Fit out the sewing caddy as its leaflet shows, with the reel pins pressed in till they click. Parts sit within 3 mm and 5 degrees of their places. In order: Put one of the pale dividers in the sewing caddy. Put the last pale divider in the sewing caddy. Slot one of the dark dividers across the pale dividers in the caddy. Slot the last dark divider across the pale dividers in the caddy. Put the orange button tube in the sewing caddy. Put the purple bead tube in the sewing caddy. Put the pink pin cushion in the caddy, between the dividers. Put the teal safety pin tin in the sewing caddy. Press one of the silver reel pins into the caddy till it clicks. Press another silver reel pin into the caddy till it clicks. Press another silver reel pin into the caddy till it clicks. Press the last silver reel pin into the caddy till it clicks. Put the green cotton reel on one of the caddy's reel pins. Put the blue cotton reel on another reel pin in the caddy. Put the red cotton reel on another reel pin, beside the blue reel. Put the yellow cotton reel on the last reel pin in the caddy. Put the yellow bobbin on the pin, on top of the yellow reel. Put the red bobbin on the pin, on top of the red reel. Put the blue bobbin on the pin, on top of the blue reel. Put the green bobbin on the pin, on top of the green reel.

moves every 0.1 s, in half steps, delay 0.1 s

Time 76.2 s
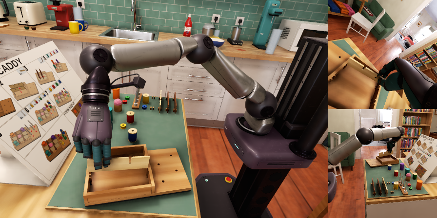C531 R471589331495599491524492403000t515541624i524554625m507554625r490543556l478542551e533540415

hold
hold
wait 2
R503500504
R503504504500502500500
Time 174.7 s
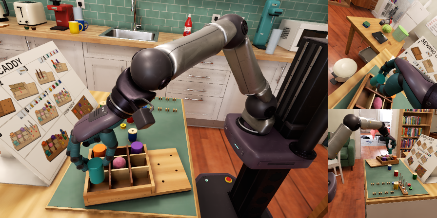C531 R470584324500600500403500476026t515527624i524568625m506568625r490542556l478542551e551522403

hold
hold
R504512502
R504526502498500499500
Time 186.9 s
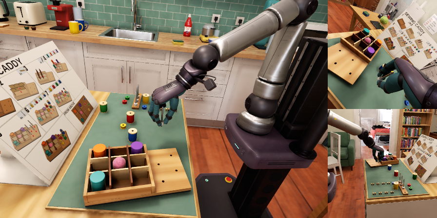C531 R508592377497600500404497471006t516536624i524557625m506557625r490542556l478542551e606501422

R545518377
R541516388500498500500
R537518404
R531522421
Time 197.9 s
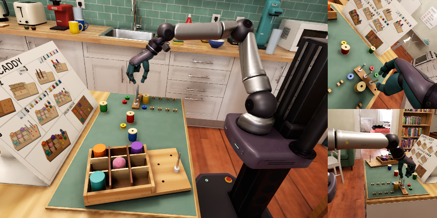C531 R479589451500600500405499470022t515528624i523565625m507565626r490540565l479539559e591530481

R503538499
R503560499501500503500
R503570499
R503570499
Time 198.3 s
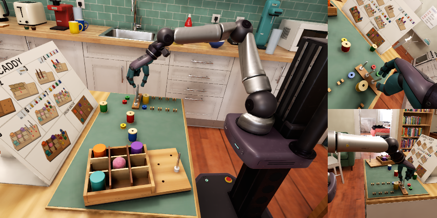C531 R479595451499600500405499470022t515528624i523565625m507565626r490540565l479539559e590531482

R503562499499500502500e492518514
R503548499e493516512
R503536499e494512511
R504522497e495506504
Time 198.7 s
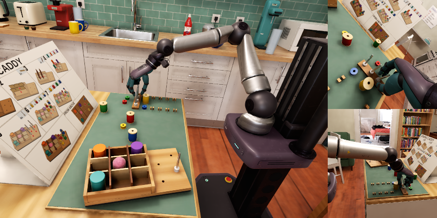C531 R479605451498600499405498470022t515528624i523565625m507565626r490540565l479539559e589533484

hold
R501504498
hold
hold
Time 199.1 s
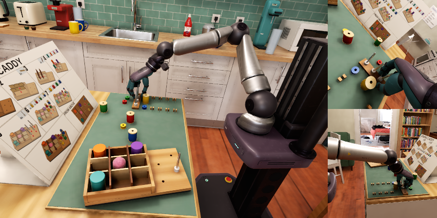C531 R479607451498600499405498470022t515528624i523565625m507565626r490540565l479539559e588534484

hold
Rt500505500i500496500m500494500
hold
Rt500505500i500496500m500494500
Rt500505500i500496500m500494500
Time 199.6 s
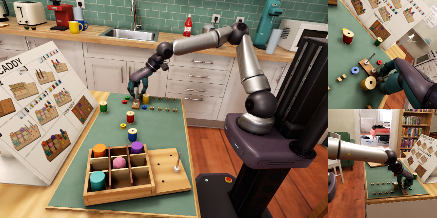C531 R479607451498600499405498470014t515532625i524562625m507560626r490540565l479539559e588534484

Rt500505500i500496500m500494500
R503498499t500500499i500495500m500499499
Rt500499499i500495500
Rt500505499i500499500m500496499
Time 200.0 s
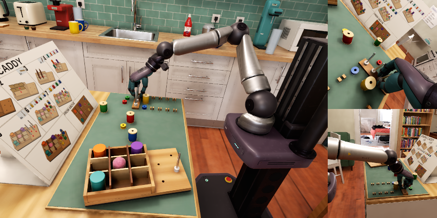C531 R479607451498600499405498470010t515533625i524558626m507557626r490540565l479539559e588534484

Rt501511498i499499499m499494499r500500499l500500499
Rt501513497i499499498m499493498r500500497l501500497
R503492499t501511497i499497498
R503480499t500509497i499496498r500500497l501501497
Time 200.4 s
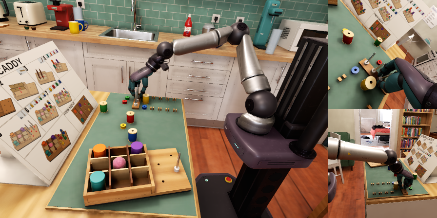C531 R479607451498600499405498470007t516535625i523559625m506556626r490540564l479539558e588534484

R501468498r500500497l501501497
R500460500
R501464498r500500497l500500498
R503474499
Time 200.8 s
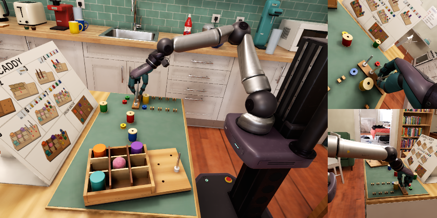C531 R479603451498600499405498470007t516535624i523558625m506556626r490540560l479540554e589533484

Ri500496499r500501497l500500498
hold
hold
Rt499509498r499501499l500501499
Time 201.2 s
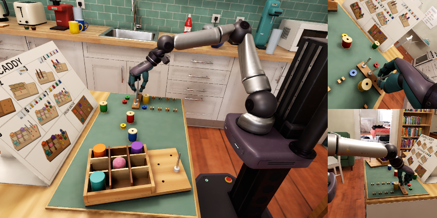C531 R479600451498600499405498470007t516535624i524558625m506556626r491541557l479540552e590532483

R501496498500502500500
R501478498500508500500
R502454496500516500500
R505424491502526501500e519444451
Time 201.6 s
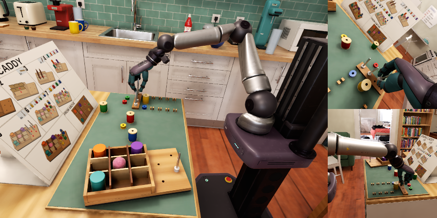C531 R479599451498600499404498472007t516535625i524558625m506556626r490542557l479541552e590532482

R509408480502536501500
R517416448502542501500
R526436414500546500500
R532466385500548500500
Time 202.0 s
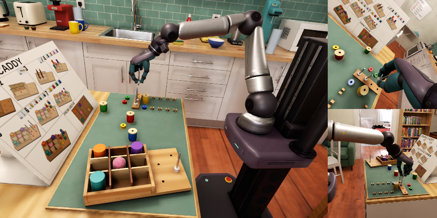C531 R480586447498600500400498492007t516535625i524558625m506556626r490542557l479541552e593521472

R536488374500548500500e517418337
R537506368500548500500t499510497i499495499r500501499l500501499e510436342
R536514369500550500500t499511496m500493497e502456360
R537516370499550502500t499513496i499494498e493472390
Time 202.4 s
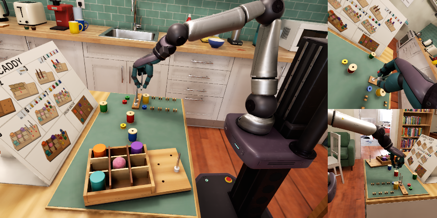C531 R486584426498600501402498519007t515535625i524558625m506556626r490542556l478541551e596506447

R537518370499550502500e478486427
R537518370499550502500t499512496r500501500e455498460
R536520372502550501500e429510480
R535520371502550501500e408518485
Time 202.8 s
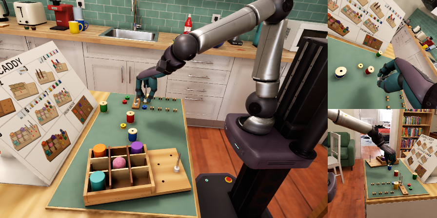C531 R492587405498600501411498545006t515535625i524557625m506556626r490543556l478542551e593503432

R535520371500548500500e391526478
R536520369500548500500e383532465
R536520369500548500500e381540448
R538522369500550500500e384546429
